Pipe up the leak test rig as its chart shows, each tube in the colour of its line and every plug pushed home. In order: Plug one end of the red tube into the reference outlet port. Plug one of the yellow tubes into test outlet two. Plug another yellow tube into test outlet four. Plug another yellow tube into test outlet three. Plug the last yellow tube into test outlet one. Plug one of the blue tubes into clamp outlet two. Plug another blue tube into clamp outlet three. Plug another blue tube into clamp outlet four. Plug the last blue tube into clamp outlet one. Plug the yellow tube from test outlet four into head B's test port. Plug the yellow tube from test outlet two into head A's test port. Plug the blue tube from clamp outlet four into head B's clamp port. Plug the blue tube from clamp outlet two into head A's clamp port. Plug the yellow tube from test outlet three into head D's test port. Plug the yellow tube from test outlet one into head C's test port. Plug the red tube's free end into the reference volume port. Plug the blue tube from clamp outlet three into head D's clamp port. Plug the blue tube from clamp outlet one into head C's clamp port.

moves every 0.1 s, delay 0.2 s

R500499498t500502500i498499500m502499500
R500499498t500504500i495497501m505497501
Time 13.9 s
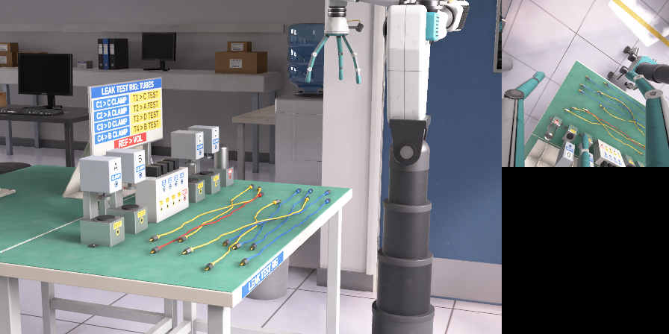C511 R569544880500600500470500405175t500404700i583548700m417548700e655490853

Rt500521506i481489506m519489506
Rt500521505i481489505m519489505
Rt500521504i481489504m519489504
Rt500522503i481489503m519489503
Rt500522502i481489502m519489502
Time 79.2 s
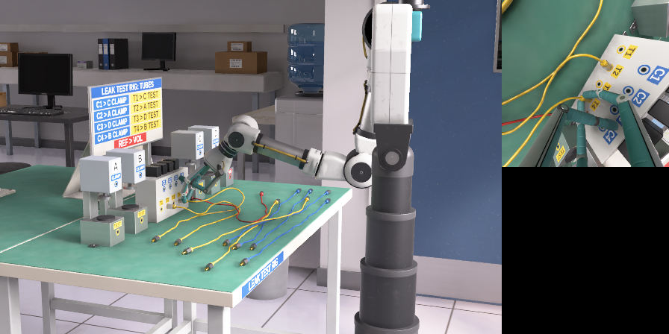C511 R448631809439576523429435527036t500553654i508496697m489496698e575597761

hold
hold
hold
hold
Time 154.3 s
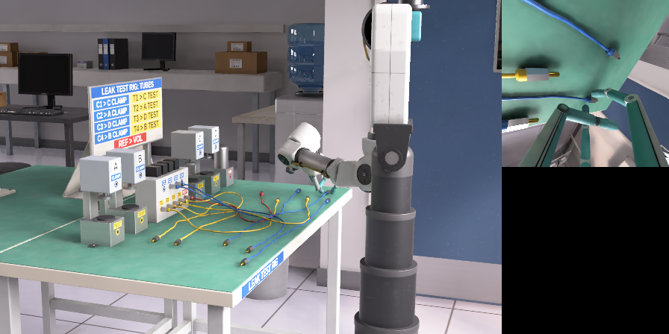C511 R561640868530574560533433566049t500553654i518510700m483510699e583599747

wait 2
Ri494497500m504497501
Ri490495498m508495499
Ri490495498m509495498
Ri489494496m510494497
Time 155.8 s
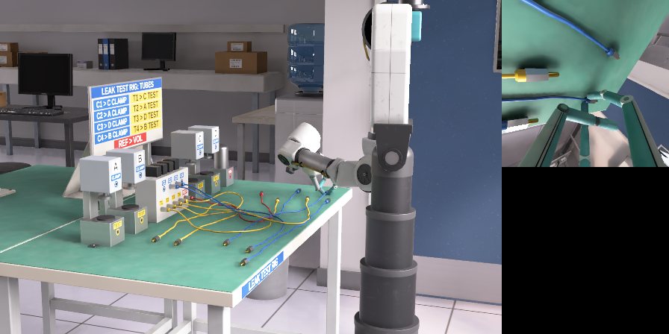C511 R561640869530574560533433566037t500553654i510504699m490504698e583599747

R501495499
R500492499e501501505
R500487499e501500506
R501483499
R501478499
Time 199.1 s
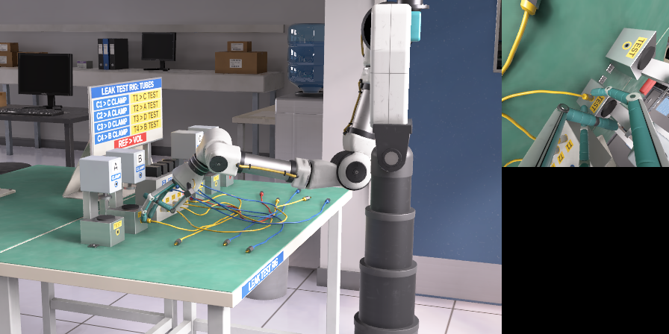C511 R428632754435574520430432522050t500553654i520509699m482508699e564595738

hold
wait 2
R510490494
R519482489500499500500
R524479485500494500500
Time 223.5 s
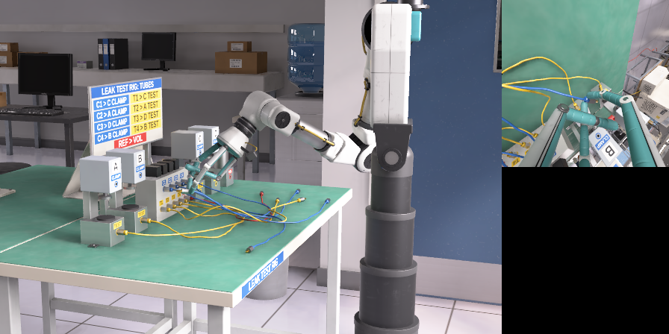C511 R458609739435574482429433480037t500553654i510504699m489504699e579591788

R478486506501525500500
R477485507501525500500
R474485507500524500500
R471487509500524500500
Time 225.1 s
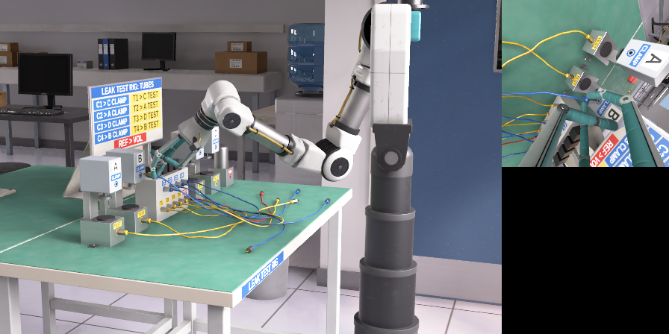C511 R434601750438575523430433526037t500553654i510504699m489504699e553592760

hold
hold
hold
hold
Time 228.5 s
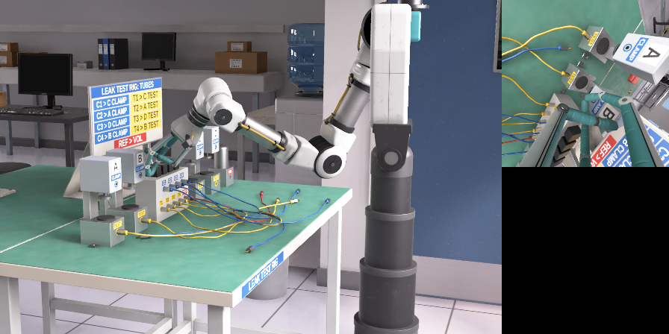C511 R430600752439576523429434526030t500553654i504502698m495502698e549590761

hold
Ri496499498
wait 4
R504499497
R507499496
hold
hold
hold
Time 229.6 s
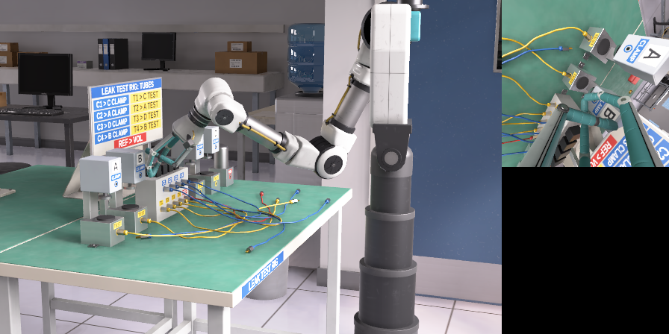C511 R431601752439576523429435526029t500553654i505501697m495501698e549590761

hold
Ri511508502m489508502
hold
Ri511508502m489508502
hold
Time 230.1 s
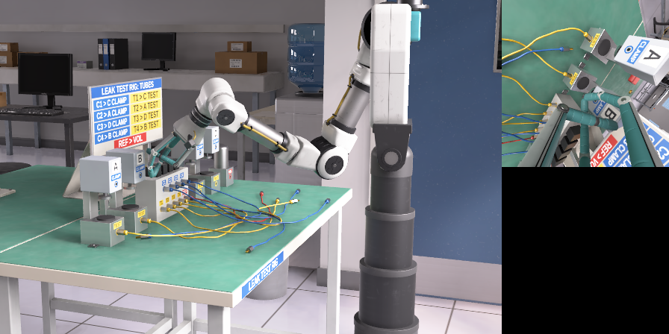C511 R431601751439576523429435526031t500553654i506502698m494502698e550590761

hold
hold
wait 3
R505497498
R508495496
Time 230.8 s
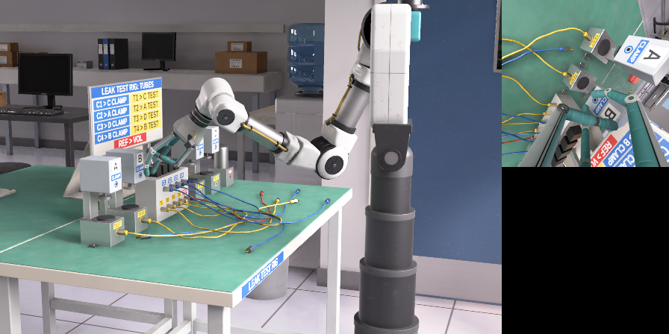C511 R431601751439576523429434526049t500553654i517510700m483510700e550590761

R512493495
R513492494
R510493495
hold
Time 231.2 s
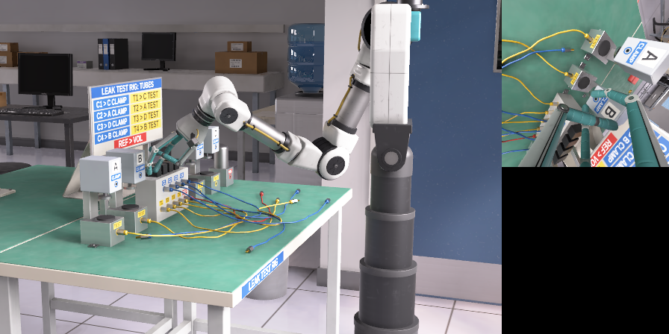C511 R434599751439575523429434526049t500553654i517510700m483510700e551591760

R503498498
hold
hold
R500510494
R498521489500499500500
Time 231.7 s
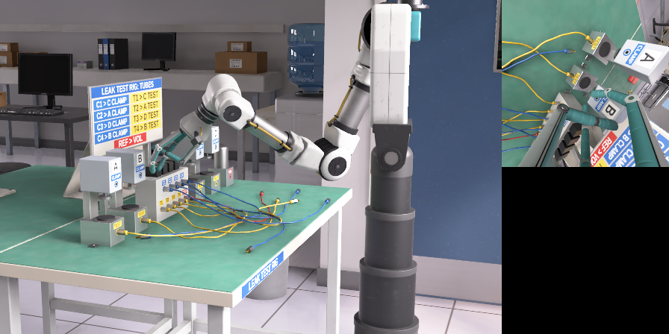C511 R436598750439576523429434526049t500553654i517510700m483510700e552591760

R496533484500494500500
R496538483500489501500
R496538485500483501500
R497535487500479501500e518502529
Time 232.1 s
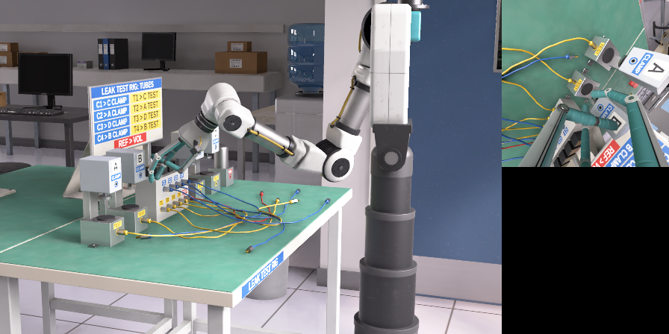C511 R435605746438576521428435524049t500553654i517510700m483510700e554592759

R497532488500477501500
R498531489500476501500
R498532488499476501500
R497533488499478501500
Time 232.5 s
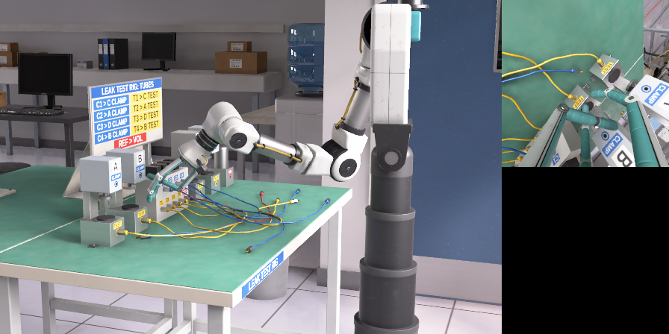C511 R433617741434575507425434507049t500553654i517510700m483510700e559593766

R498531491499484501500
R499527494
R500518497500496500500
R500509498500498500500
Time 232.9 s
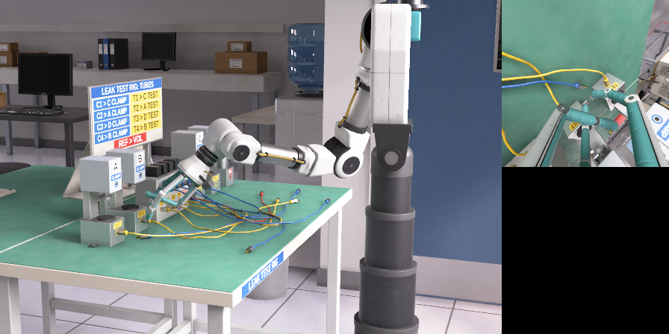C511 R432628737434575492426433491049t500553654i517510700m483510700e562592775

hold
hold
hold
R501509499
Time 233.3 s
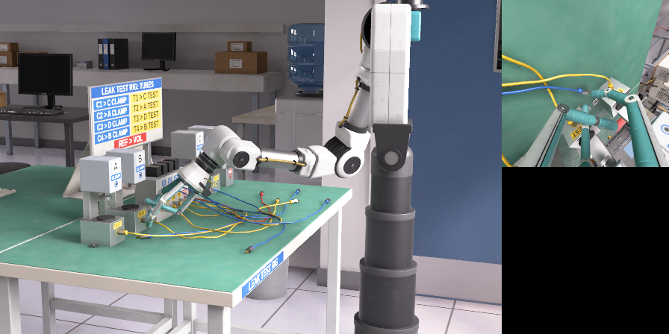C511 R432632737434575490426433489049t500553654i517510700m483510700e563592776

R500519499
R500524499
R500521498500500501500
R501513498
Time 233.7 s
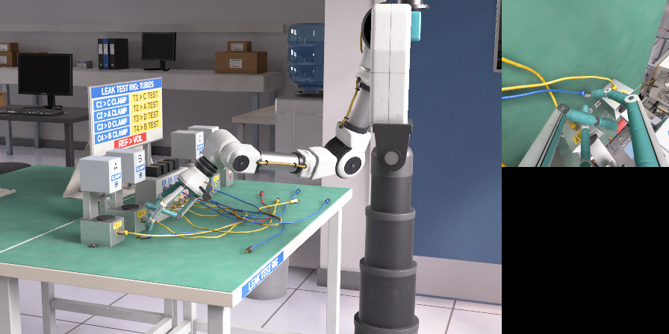C511 R432636737434575490426433489049t500553654i517510700m483510700e564592775

R501507498
hold
hold
hold
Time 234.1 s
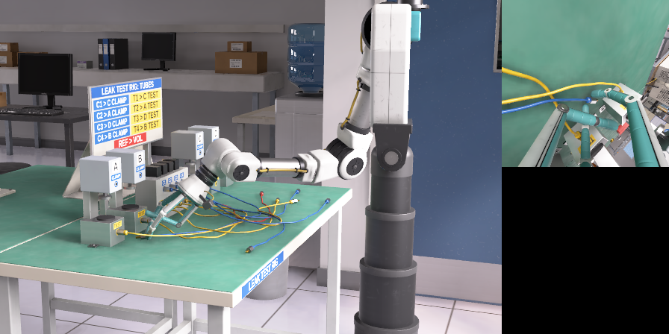C511 R431640737434574490427433489049t500553654i517510700m483510700e565593774

Ri495497501m506496501
Ri491495498m509494498
Ri491494498m510494497
Ri490494496m511493496
Ri489494496m511493496
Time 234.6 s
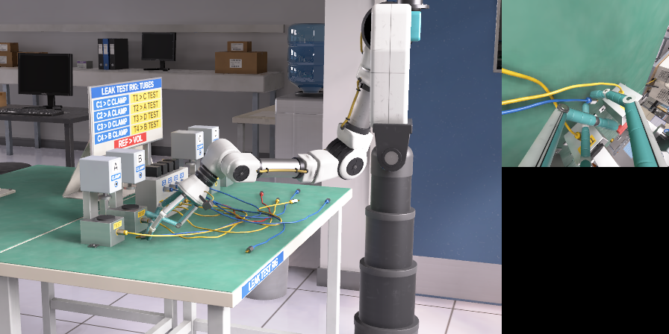C511 R431640737434574490427433489043t500553654i513508700m487508701e565593774

Rm511494496
Ri489496496
R501500500
Ri490497497
hold
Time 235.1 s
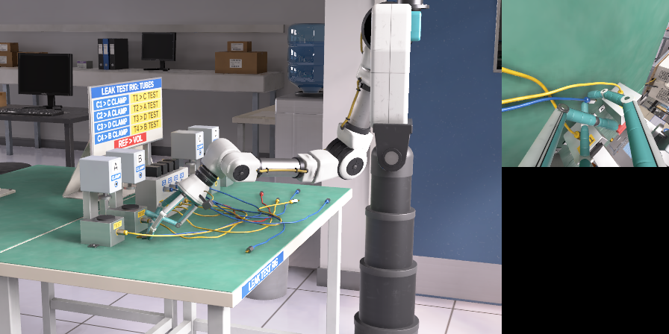C511 R431640736433574490427433489039t500553654i512505699m488505699e565593774

hold
R501499499
R501498499
R501496499
R501493499
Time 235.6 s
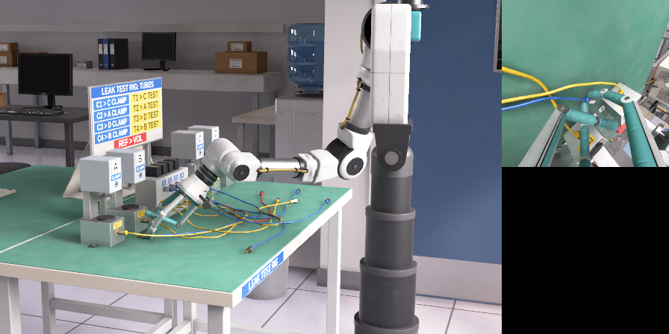C511 R431640737433574490427433489039t500553654i512504699m489505699e565593774

R500488499
R500483499
R500478499
R501476499
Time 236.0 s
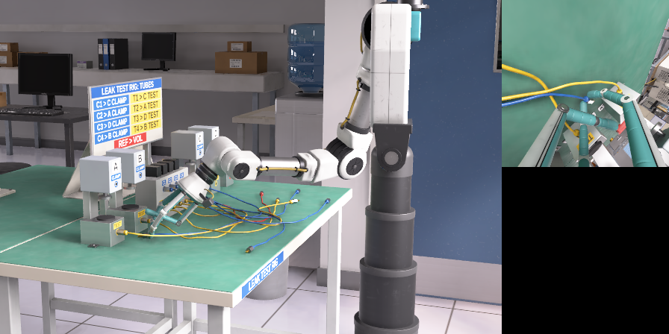C511 R431638737434574490427433489038t500553654i512504699m489502699e565593774

R501481499
hold
hold
hold
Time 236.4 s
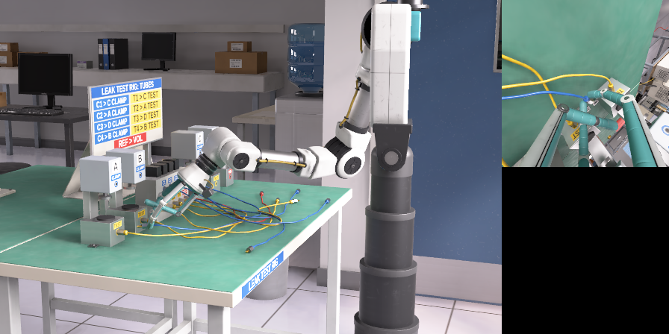C511 R431632737434574490427433489038t500553654i512504699m489501698e564592775

hold
hold
R503487503500502501500
R506475507500504501500
R510461512500509503500e505501504
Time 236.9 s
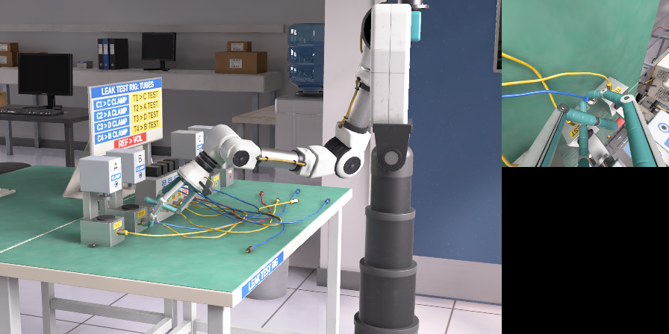C511 R431631737434574490427433489038t500553654i512504699m489501698e563592775

R513453515500512504500
R515447516500515505500
R514445517500516505500
R510449518500514504500
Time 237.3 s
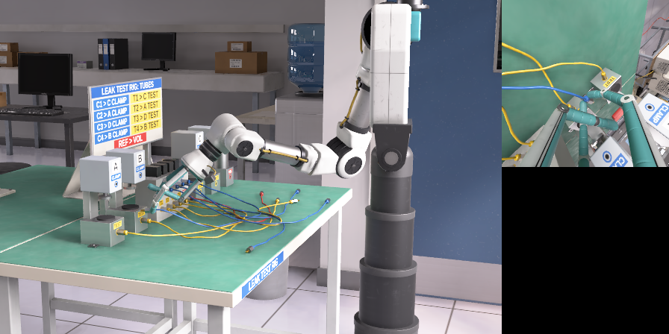C511 R434621740431572495428431495038t500553654i512504699m489501698e565593776

R505458518501511503500
R497474516501507502500
R491489512
R491498507
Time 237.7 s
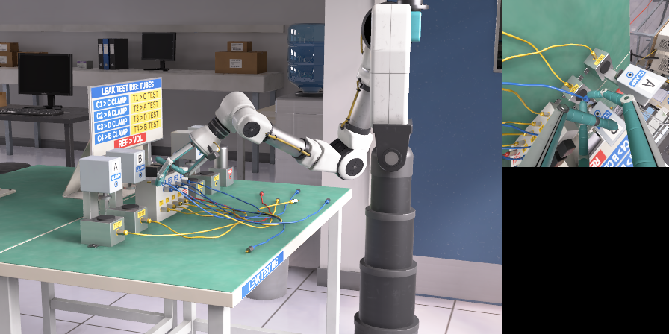C511 R437604747428569506431427506038t500553654i512504699m489501698e565593774

hold
hold
R500499499
hold
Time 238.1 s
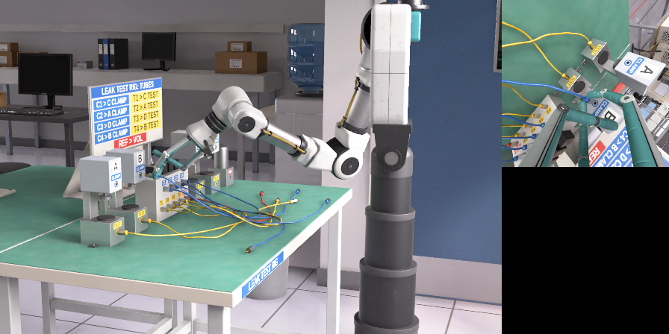C511 R434602751427568508432427508038t500553654i512504699m489501698e562593774

hold
hold
R497499501
R494499502
R493499503
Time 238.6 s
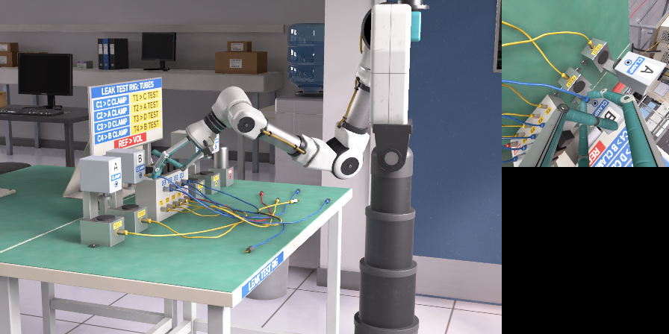C511 R434602751427568508432427508038t500553654i512504699m489501698e562593774

R494499502
R495499501
R496499501
R496498501
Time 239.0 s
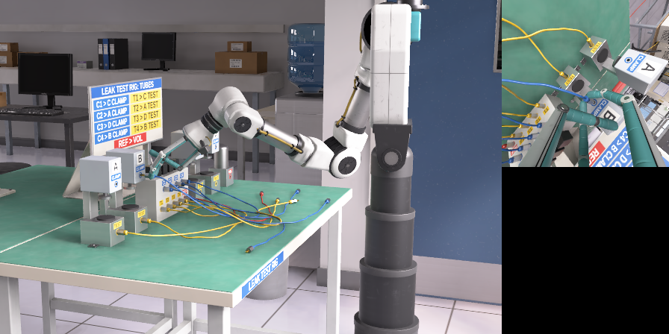C511 R432602752427568508432427508038t500553654i512504699m489501698e561592774

R497498501
R497497500
R496498500
R497498500
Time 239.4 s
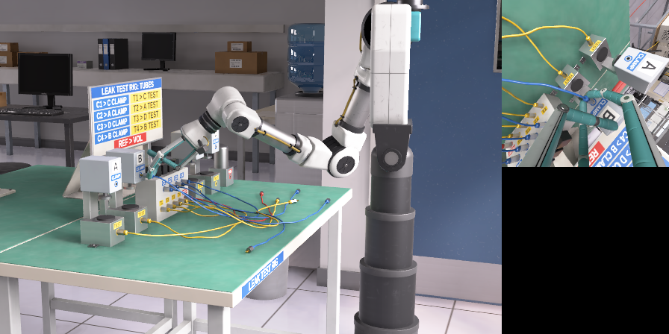C511 R430602753427568508432427508038t500553654i512503699m490500698e560592774

hold
hold
Ri486498497m513501498
Ri482500496m519503496
Ri482500496m521504495
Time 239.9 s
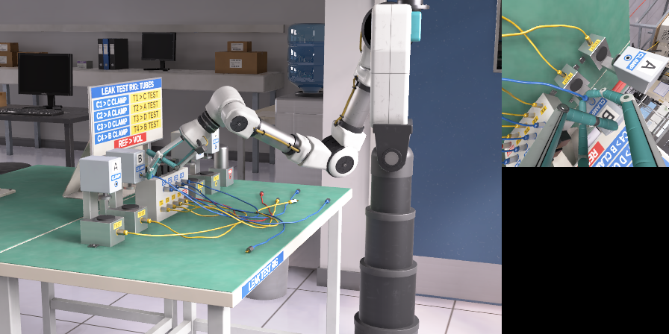C511 R430602753427568508432427508037t500553654i513501699m490499698e559591774

Rm523502492
Rm523502492
Rm523502492
hold
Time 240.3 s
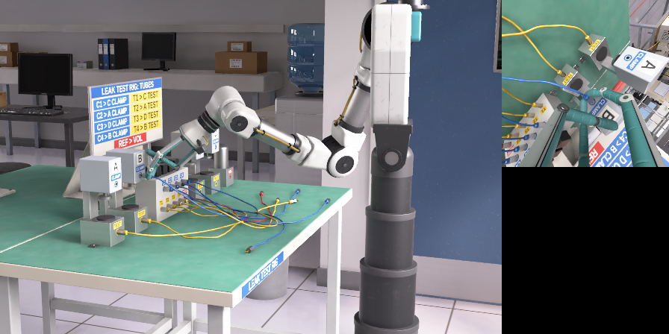C511 R430602753427568508432427508036t500553654i514502700m493499698e559591774

hold
hold
R499497501
R499497502
R497496503
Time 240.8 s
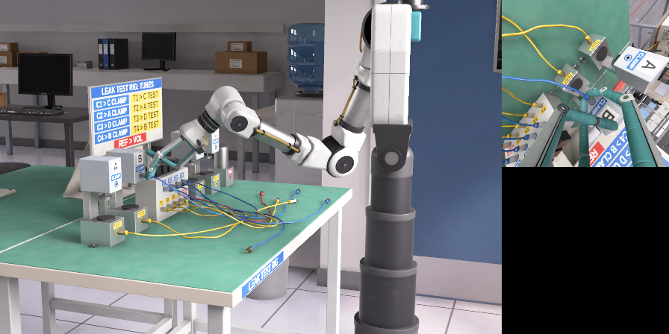C511 R430602753427568508432427508036t500553654i515502700m494500698e559591774

R495496504
R492496505
R491496505
R490497504
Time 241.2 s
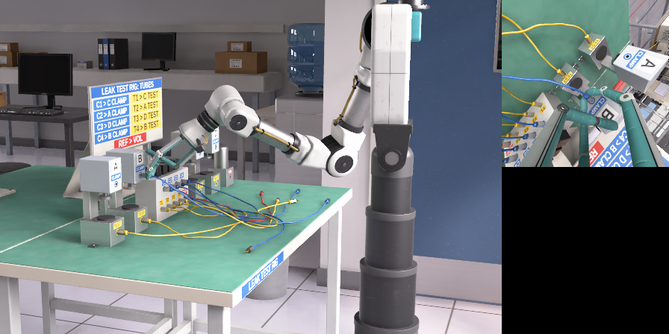C511 R429601754428568508432427508037t500553654i517501700m496498697e558591775

R490497504
R490497503
R491496502m500507502
R492496501m499514504
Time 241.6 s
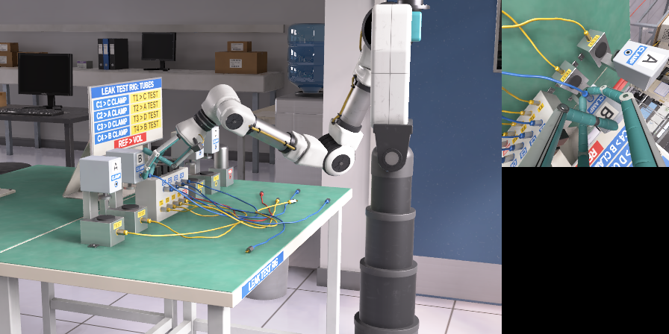C511 R427601755428569508432427507039t500553654i519500701m500494694e557590775

Rm497517506
Rm502515503
Rm510511500
Rm515507497
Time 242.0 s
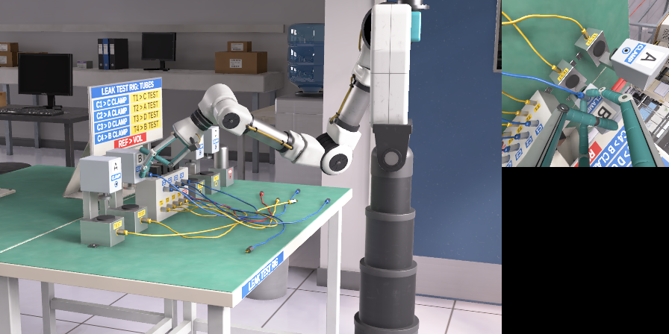C511 R425600755428569508432427507037t500553654i513500700m492500699e555590775

hold
R500497500
R503497499
R505497498
hold
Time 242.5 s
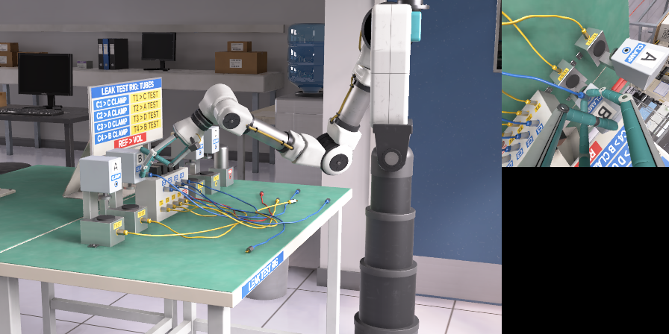C511 R425601755428569508432427508037t500553654i514500700m493501699e555590775

R503497499
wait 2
Ri507504500m492505499
Ri510506500m493504498
Rm492503498
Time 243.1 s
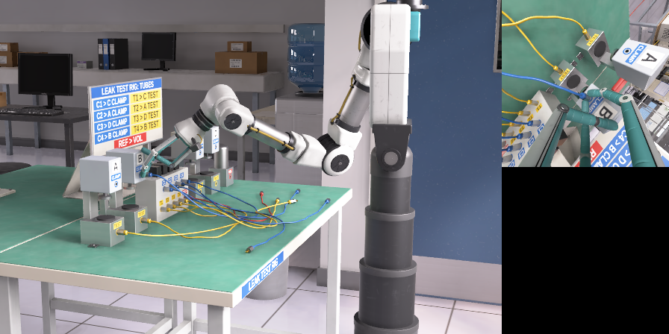C511 R426601755428568508432427508037t500553654i514503701m493504700e556590775

Ri504502500m489504500
Ri497498500m486507502
Ri495497500m485509504
Rm491509504
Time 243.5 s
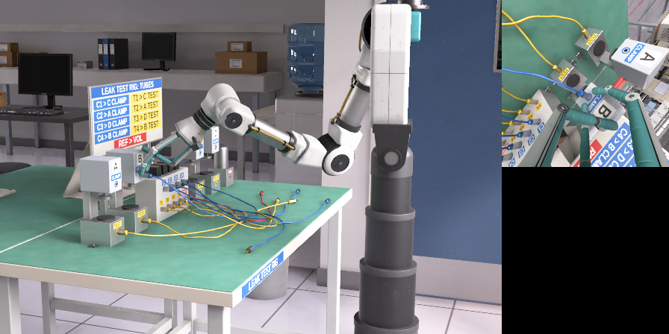C511 R426600755427568508432427508049t500553654i523508701m486507697e556590775

Rm497508503
Ri499499500m502508503
Rm506508503
Rm509508502
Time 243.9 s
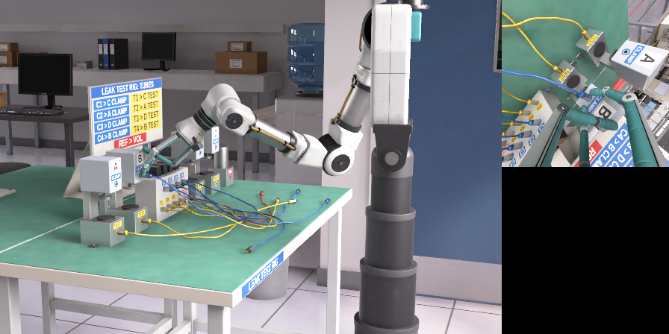C511 R427600755427568509432427508049t500553654i518506701m481508698e556590775

Rm507510502
Rm500510503
Rm490510503
R500498497m484508503
